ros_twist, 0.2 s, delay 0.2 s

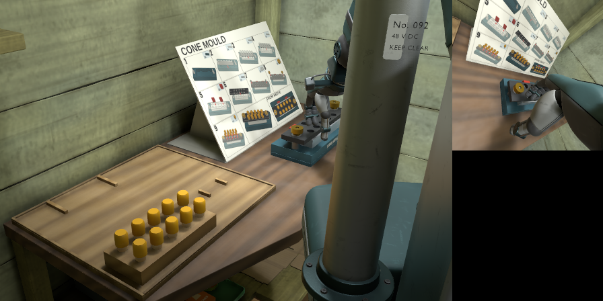R 551 141 107, 1 -3 -100, 96 29 0, 68, tips 15 6 124, 21 89 125, 4 89 125. Base. Camera -421 262 515, 89 8 -44, 10 -100 1

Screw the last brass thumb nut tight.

twist: {linear: {x: 0.030, y: 0.034, z: -0.001}, angular: {x: -0.25, y: -0.17, z: 0.44}}
gripper: {position: 0.045}
thumb: {thumb_x: -0.001, thumb_y: -0.010, thumb_z: 0.001}
index: {index_x: 0.000, index_y: -0.003, index_z: 0.001}
middle: {middle_x: 0.000, middle_y: -0.004, middle_z: 0.001}
cmd_vel: {linear: {x: 0.000, y: 0.000}, angular: {z: 0.00}}
